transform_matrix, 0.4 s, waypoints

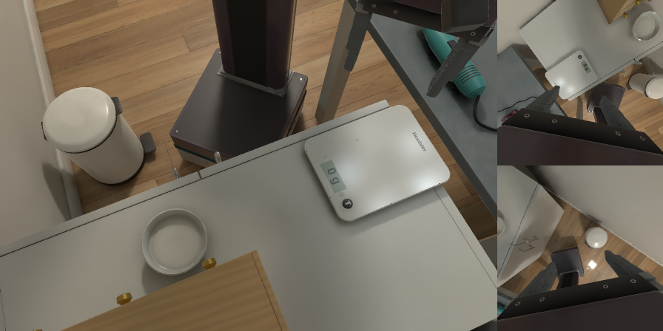R 401 -273 366, 0 0 -100, 0 -100 0, 110. L 327 399 265, 0 1 -100, -1 -100 -1, 92. Camera 645 358 646, -33 -18 -93, -39 92 -4
right matrix: 1.000 0.000 -0.001 0.401 0.000 -1.000 -0.002 -0.273 -0.001 0.002 -1.000 0.366; gripper: 0.110
left matrix: 1.000 -0.013 0.004 0.327 -0.013 -1.000 0.013 0.399 0.003 -0.013 -1.000 0.265; gripper: 0.092

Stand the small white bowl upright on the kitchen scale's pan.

right matrix: 1.000 0.001 -0.001 0.402 0.001 -1.000 0.000 -0.274 -0.001 0.000 -1.000 0.365
left matrix: 0.995 -0.096 0.021 0.392 -0.098 -0.989 0.110 0.312 0.010 -0.112 -0.994 0.228; gripper: 0.075
